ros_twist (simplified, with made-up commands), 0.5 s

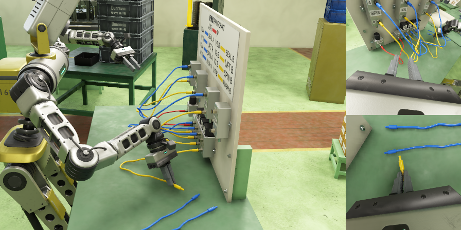R 501 -271 47, 35 -32 -88, -68 -74 0, 4. L 379 339 281, 61 -60 -52, -71 -71 0, 25. Base. Camera 383 -1331 758, 10 91 -39, 99 -9 3

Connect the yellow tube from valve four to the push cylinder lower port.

right_twist: {linear: {x: 0.029, y: 0.018, z: 0.259}, angular: {x: 0.00, y: -0.01, z: 0.93}}
right_gripper: {position: 0.000}
left_twist: {linear: {x: 0.000, y: 0.000, z: 0.000}, angular: {x: 0.00, y: 0.00, z: 0.00}}
left_gripper: {position: 0.025}
cmd_vel: {linear: {x: 0.000, y: 0.000}, angular: {z: 0.000}}
